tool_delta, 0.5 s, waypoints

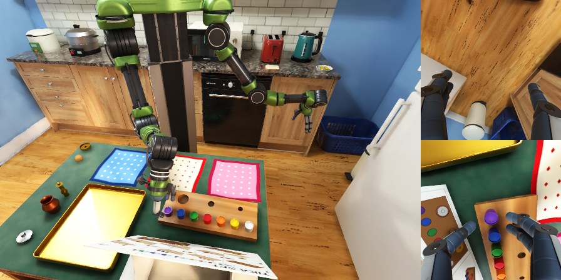R -163 654 428, 2 100 3, 26 -3 97, 52, tips 0 -35 145, 12 34 147, -12 34 147. L 581 762 1095, 0 100 0, -32 0 95, 126, tips 0 75 145, 12 -74 147, -12 -74 147. Base. Camera 1534, 0 63 78, 100 0 0

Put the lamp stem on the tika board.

R686503461504501535501t500500501i500501501m500500500 B500500500
